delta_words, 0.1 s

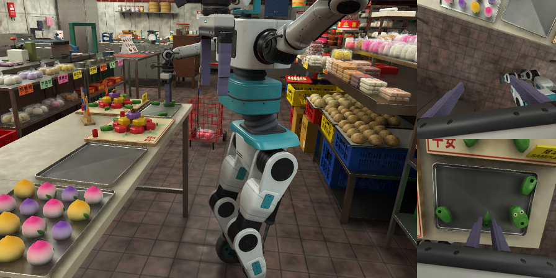R -215 415 1768, 0 100 0, 18 0 98, 23. L 16 144 809, 0 100 0, -30 0 95, 128. Base. Camera 467, 1 34 94, 100 -2 0

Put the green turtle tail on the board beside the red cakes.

R left 9 up 40 near 34 ccw 7 close 1 L right 0 B500500500
